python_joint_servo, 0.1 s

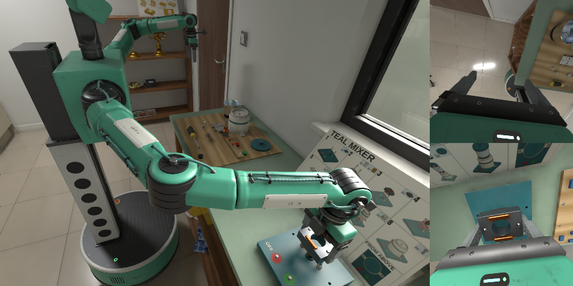R joints 86 71 -90 56 91 -87 -15, 571 -738 99, -1 0 -100, 1 -100 0, 84. L joints 132 65 -119 95 108 -99 27, 553 457 314, 0 0 -100, 0 -100 0, 110. Torso joints 603. Base. Camera 183 -943 647, 30 77 -57, 94 -35 3
right.servo_j([1.508, 1.246, -1.574, 0.986, 1.587, -1.511, -0.266])
right.gripper.move(0.084)
left.servo_j([2.312, 1.131, -2.078, 1.650, 1.880, -1.721, 0.464])
left.gripper.move(0.110)
torso.move(0.603)
base.move(0.000, 0.000, 0.000)

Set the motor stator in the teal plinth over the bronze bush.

right.servo_j([1.466, 1.240, -1.572, 0.981, 1.596, -1.475, -0.266])
right.gripper.move(0.078)
left.servo_j([2.312, 1.133, -2.078, 1.651, 1.879, -1.721, 0.464])
